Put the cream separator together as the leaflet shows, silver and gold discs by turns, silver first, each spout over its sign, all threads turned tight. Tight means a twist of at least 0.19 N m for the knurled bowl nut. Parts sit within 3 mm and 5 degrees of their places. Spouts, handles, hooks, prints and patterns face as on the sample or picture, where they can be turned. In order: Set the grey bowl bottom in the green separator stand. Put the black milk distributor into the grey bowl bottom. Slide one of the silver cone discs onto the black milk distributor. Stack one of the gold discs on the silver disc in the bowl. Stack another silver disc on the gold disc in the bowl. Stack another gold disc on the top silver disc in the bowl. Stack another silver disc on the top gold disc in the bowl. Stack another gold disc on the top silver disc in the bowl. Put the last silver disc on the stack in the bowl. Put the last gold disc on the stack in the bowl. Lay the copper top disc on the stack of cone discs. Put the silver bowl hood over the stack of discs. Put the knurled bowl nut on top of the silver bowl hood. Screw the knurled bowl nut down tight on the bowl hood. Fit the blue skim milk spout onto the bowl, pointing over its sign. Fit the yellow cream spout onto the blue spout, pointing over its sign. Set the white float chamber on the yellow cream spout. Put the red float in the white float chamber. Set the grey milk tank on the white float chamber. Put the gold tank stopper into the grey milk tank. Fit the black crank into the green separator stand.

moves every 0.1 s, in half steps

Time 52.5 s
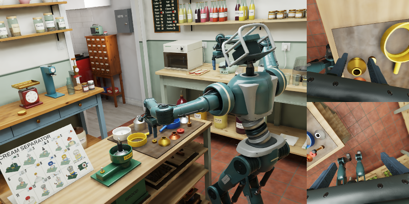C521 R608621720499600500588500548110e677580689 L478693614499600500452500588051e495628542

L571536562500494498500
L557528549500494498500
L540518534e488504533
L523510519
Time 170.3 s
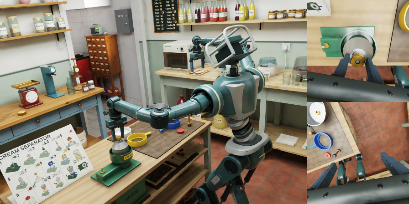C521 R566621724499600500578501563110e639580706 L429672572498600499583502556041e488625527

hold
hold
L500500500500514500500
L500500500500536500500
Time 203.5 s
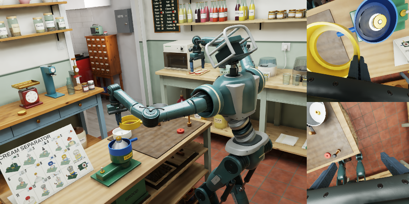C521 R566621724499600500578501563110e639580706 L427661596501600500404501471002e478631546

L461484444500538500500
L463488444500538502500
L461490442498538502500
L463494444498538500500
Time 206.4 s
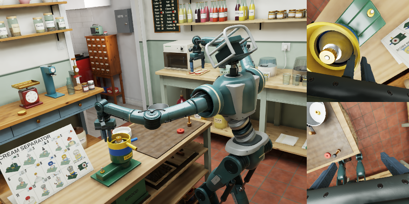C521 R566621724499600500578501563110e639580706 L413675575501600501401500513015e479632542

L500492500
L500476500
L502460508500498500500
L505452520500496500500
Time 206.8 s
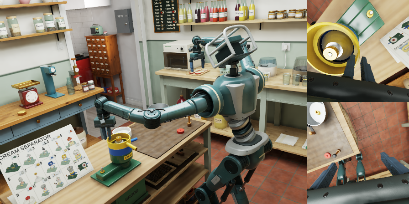C521 R566621724499600500578501563110e639580706 L413670576500600501401500513015e479631543

L506460530500486500500
L506478536500474500500
L506496540500466498500
L506504542500464498500
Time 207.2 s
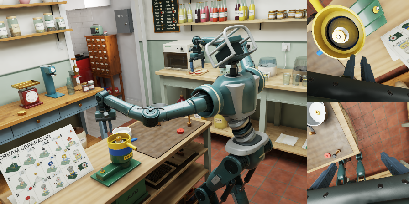C521 R566621724499600500578501563110e639580706 L415665583501600501400501496015e477631547

L506508542500464500503e495498514
L508510543500464500500
L508510543500464500500
L506514542500464500500
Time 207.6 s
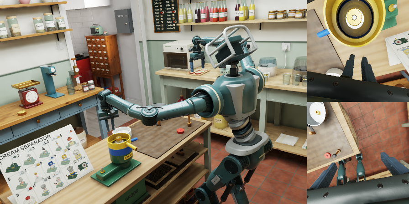C521 R566621724499600500578501563110e639580706 L416666591500600500404501472018e476631551

L506516540500462500500
L508516541500462500500
L508516541500464500500
L506516542500464500500
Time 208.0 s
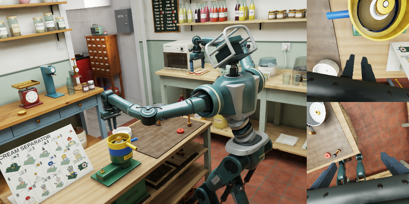C521 R566621724499600500578501563110e639580706 L418670601500600500417500444018e475633556

L506518542500464500500
L506518542500464500500
L506520540502464500500
L506520540502464500500
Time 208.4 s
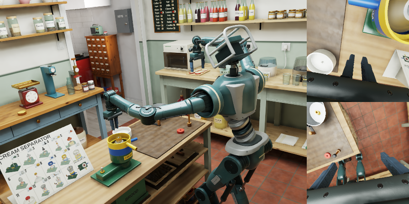C521 R566621724499600500578501563110e639580706 L419674609500600500433500426018e474635561

L508520543500464498500
L508518543500462500500
L506520542500462500500
L506520540500464500500
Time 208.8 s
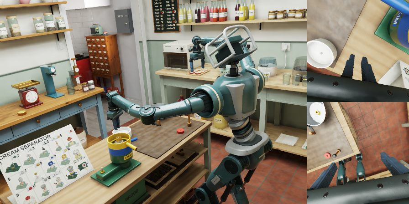C521 R566621724499600500578501563110e639580706 L420678620500600500460500409018e473637568

L508522541500464500500
L508522541500464500500
L506522542500464500500
L506522542500464500500
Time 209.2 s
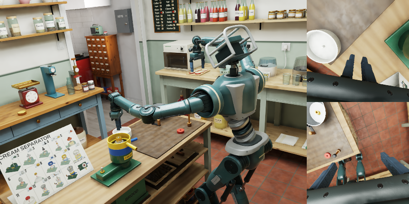C521 R566621724499600500578501563110e639580706 L422683629499600500486500401018e473639575

L506522540500464500500
L506522540500464500500
L508524543500464500500
L508526543500464500500
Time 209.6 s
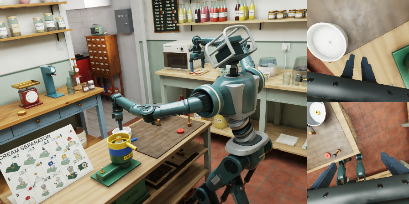C521 R566621724499600500578501563110e639580706 L423688638499600500513500401018e474641583

L506530540500466500500
L506532538500470500500
L506532534500478500500
L505530524
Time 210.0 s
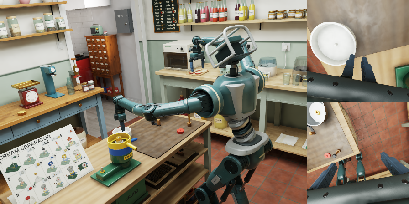C521 R566621724499600500578501563110e639580706 L424695646499600500535500406018e476643592

L501522512500498500500
L500510504
hold
hold
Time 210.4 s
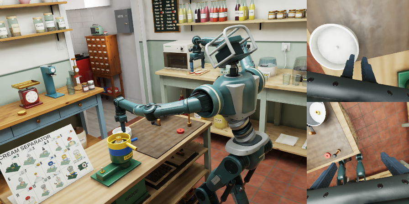C521 R566621724499600500578501563110e639580706 L425698648499600500536500407018e477644594

L500500500
L500508500
L498518500
L498526502500500498500
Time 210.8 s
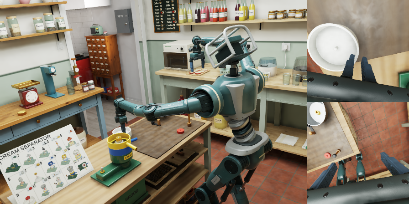C521 R566621724499600500578501563110e639580706 L425700648500600499536500407018e477644594

L498530502
L500530500
L500528500
L500524500
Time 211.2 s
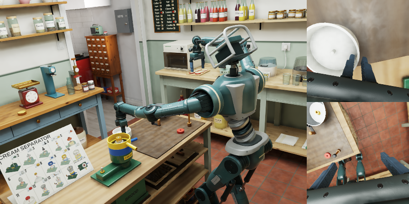C521 R566621724499600500578501563110e639580706 L424707648500600500536499407018e478646596

L500516500
L500508500
hold
hold
L500500500500500500482
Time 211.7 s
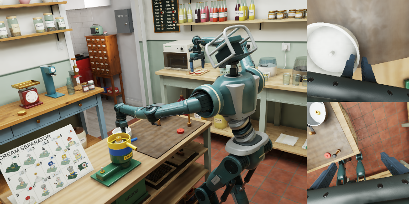C521 R566621724499600500578501563110e639580706 L425708648500600500536500407018e479647596

hold
hold
hold
hold
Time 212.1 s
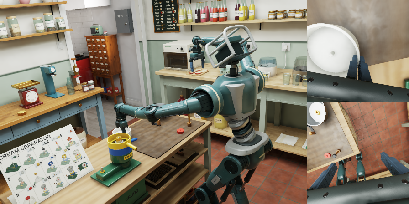C521 R566621724499600500578501563110e639580706 L425708648500600500536499407005e479647597

hold
L500498500
L498482498
L498462498
L500436494
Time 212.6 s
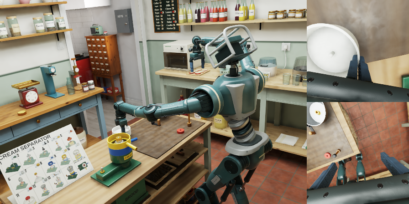C521 R566621724499600500578501563110e639580706 L424703647500600499536499407005e478646596

L501416488
L499406474502504500500
L500406460502508500500
L499412444500512500500
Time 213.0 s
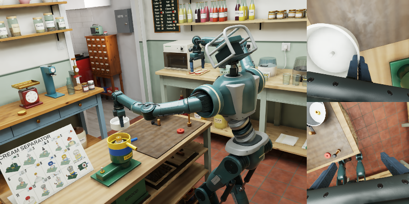C521 R566621724499600500578501563110e639580706 L424686642500600500533500406005e475639587

L500420434500516500500
L500432424500518498500
L499442414500520498500
L499450408500520500500
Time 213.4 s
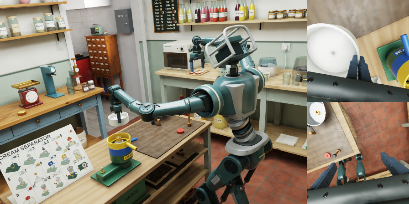C521 R566621724499600500578501563110e639580706 L424669623500600500518500402005e473634572

L499458406500522500500
L500466402500524500500
L498472400500524500500
L500474400500522500500
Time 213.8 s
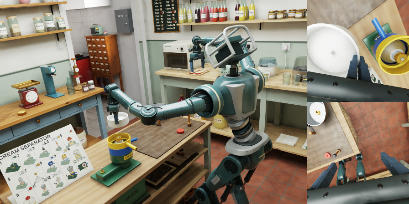C521 R566621724499600500578501563110e639580706 L424662604500600500503500400005e475632555

L500472400500522500500
L500474400500524500500
L498476398500524500500
L498478398500524500500
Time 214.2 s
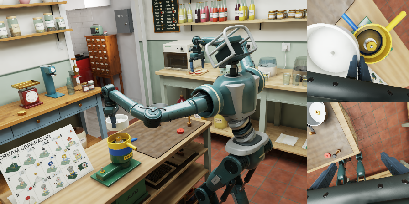C521 R566621724499600500578501563110e639580706 L424657582500600500485500401005e480629541

L500480400500524500500
L499488406500522500500
L499496416500518500500
L499506440500512500500
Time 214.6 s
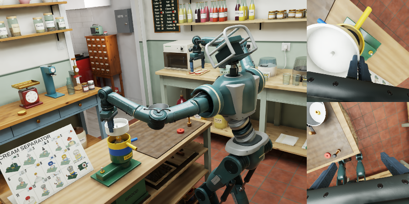C521 R566621724499600500578501563110e639580706 L423654560501600500468500405005e485627530

L500514466
L501510486
hold
L500500502
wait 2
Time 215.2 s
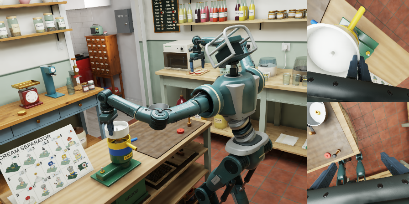C521 R566621724499600500578501563110e639580706 L423656557501600500467500406005e487626528

hold
L502506500
L502516500
L502524498
L500526500
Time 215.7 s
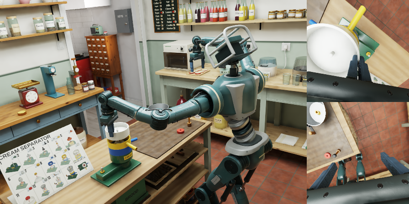C521 R566621724499600500578501563110e639580706 L424659557501600500467500406005e488626526

L500522500
L500518500
L500514500
L500510500
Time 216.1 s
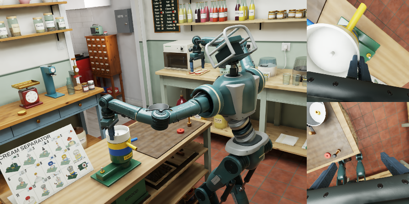C521 R566621724499600500578501563110e639580706 L424664557501600500467500406005e489626525

hold
hold
L502500500
hold
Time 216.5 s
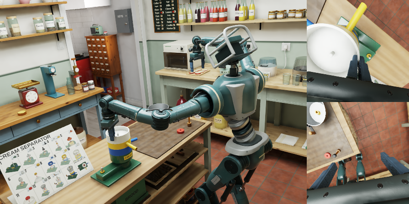C521 R566621724499600500578501563110e639580706 L424665557501600500467500406005e489626525

hold
L500500500500500500511
hold
hold
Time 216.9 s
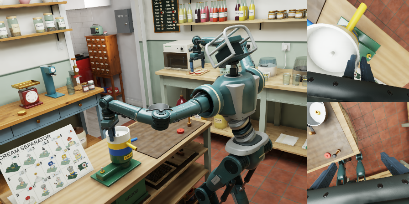C521 R566621724499600500578501563110e639580706 L424665557501600500467500406016e489626525

hold
L500498500
L500482500
L500464502
L506444506
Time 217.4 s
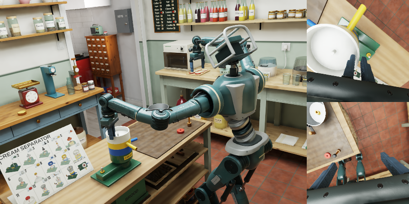C521 R566621724499600500578501563110e639580706 L424662557501600500467500406016e489626526

L511436511
L513456513
L511482513498502500500
L509494511498504500500
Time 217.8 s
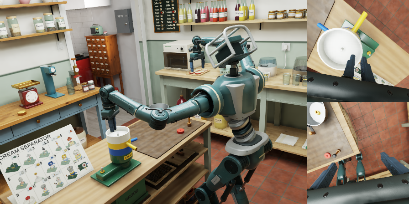C521 R566621724499600500578501563110e639580706 L426651560500600499467499406016e487626528

L509496511500504500500
L509496511
L509496511500502500500
L509496511500504500500
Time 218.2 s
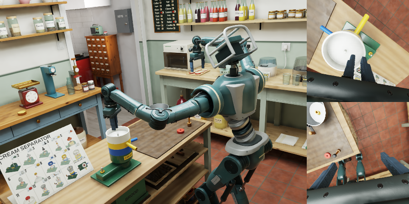C521 R566621724499600500578501563110e639580706 L428651562500600499465499406016e487626528

L510496509
L510496509502502498500
L510494509500504498500
L509494511500504500500e502494500
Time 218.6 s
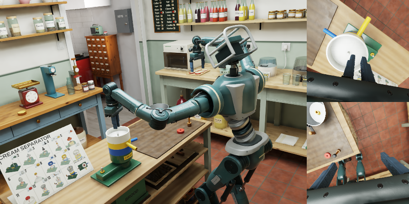C521 R566621724499600500578501563110e639580706 L430650564501600500463500407016e487626528

L509494513e504492498
L511496511500502500500e500500500
L510496509500504500500e498506502
L523498525500508500540e502502498
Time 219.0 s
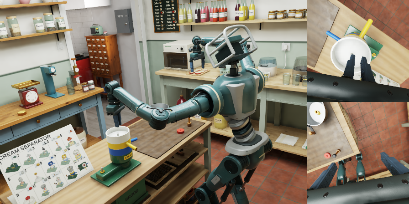C521 R566621724499600500578501563110e639580706 L433648566501600499460500408016e487626527

L551506555500516500540e504496494
L572516574500522500540e506494492
L576524578500524500537e502498496
L574532578500524498500e496502504
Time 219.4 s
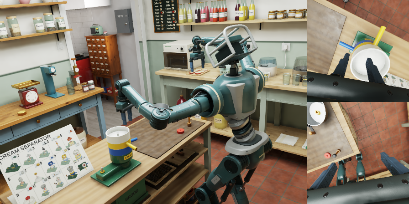C521 R566621724499600500578501563110e639579706 L446651580500600499447499415047e488625526

L574536578500522498500e491510514
L576536576502522498500e487512517
Re500502500 L574536576502522500500e474564543
L574534578500524500500e467576558
